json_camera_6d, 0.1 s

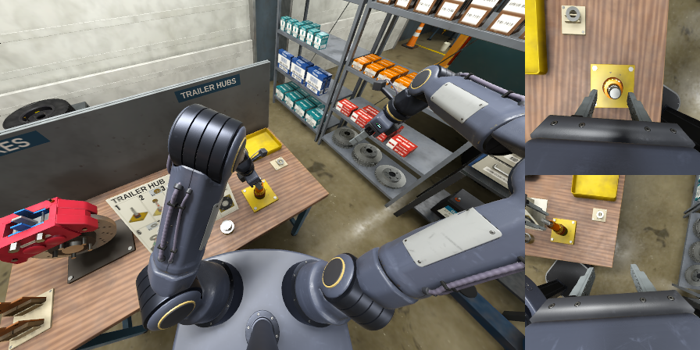R 337 -134 606, -25 32 91, 72 -56 40, 66. L -26 29 765, 28 43 86, 46 73 -51, 55. Base. Head 0 55. Camera 779, 0 -57 -82
{"right": {"position": [0.337, -0.134, 0.606], "rotation": [-0.641, -0.762, 0.088, 0.724, -0.563, 0.398], "gripper": 0.066}, "left": {"position": [-0.026, 0.029, 0.765], "rotation": [0.843, -0.538, -0.008, 0.459, 0.728, -0.510], "gripper": 0.055}, "base": [0.000, 0.000, 0.000], "head": [0.001, 0.958]}

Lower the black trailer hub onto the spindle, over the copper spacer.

{"right": {"position": [0.336, -0.134, 0.605], "rotation": [-0.642, -0.762, 0.088, 0.724, -0.564, 0.397], "gripper": 0.066}, "left": {"position": [-0.048, -0.002, 0.732], "rotation": [0.802, -0.596, 0.034, 0.534, 0.692, -0.485], "gripper": 0.080}, "base": [0.000, 0.000, 0.000], "head": [0.000, 0.957]}
